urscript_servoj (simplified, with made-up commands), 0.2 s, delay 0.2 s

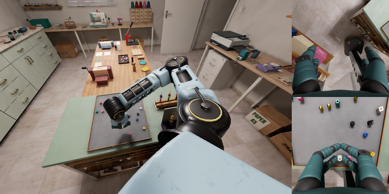R joints 82 63 -104 131 -121 82 24, 389 -234 87, 20 -16 -97, -65 -76 -1, 0, tips 19 -6 130, 19 7 130, -19 12 131, -19 -15 131. L joints 123 71 -96 109 -71 110 -49, 403 320 358, 0 0 -100, 0 -100 0, 112, tips 19 66 131, 19 -66 131, -19 -66 131, -19 66 131. Torso joints 739. Base. Head -54 46. Camera 101 -65 620, 40 -57 -72, -81 -58 0
right: servoj([1.4313, 1.0958, -1.8170, 2.2830, -2.1197, 1.4281, 0.4179])
right: rq_move(255)
right: set_thumb([0.019, -0.006, 0.130])
right: set_index([0.019, 0.007, 0.130])
right: set_middle([-0.019, 0.012, 0.131])
right: set_ring([-0.019, -0.015, 0.131])
left: servoj([2.1439, 1.2358, -1.6743, 1.9080, -1.2363, 1.9174, -0.8492])
left: rq_move(0)
left: set_thumb([0.019, 0.066, 0.131])
left: set_index([0.019, -0.066, 0.131])
left: set_middle([-0.019, -0.066, 0.131])
left: set_ring([-0.019, 0.066, 0.131])
set_torso([0.739])
set_base([0.000, 0.000, 0.0000])
set_head([-0.9495, 0.8009])

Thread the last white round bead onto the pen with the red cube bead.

right: servoj([1.4887, 1.6431, -1.7592, 2.4126, -2.0369, 1.3760, -0.0149])
right: set_thumb([0.019, -0.004, 0.130])
right: set_index([0.019, 0.004, 0.129])
right: set_middle([-0.019, 0.006, 0.129])
right: set_ring([-0.019, -0.010, 0.129])
left: servoj([2.1433, 1.2339, -1.6750, 1.9064, -1.2378, 1.9171, -0.8497])
